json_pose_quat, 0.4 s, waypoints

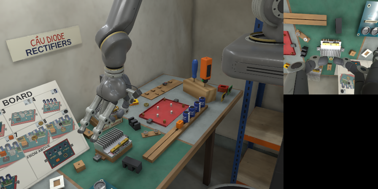R 445 346 158, 13 -1 -99, 4 100 0, 13, tips 0 -19 158, 30 125 157, 0 17 160, -30 124 157. Base. Camera -41 796 570, 56 -70 -44, -80 -60 -7
{"arm": {"position": [0.445, 0.346, 0.158], "rotation": [0.067, 0.021, 0.998, -0.003], "gripper": 0.013, "thumb": [0.000, -0.019, 0.158], "index": [0.030, 0.125, 0.157], "middle": [0.000, 0.017, 0.160], "ring": [-0.030, 0.124, 0.157]}, "base": [0.000, 0.000, 0.000]}

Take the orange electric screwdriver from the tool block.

{"arm": {"position": [0.445, 0.346, 0.167], "rotation": [0.066, 0.021, 0.998, -0.004], "gripper": 0.012, "middle": [0.000, 0.016, 0.160]}, "base": [0.000, 0.000, 0.001]}
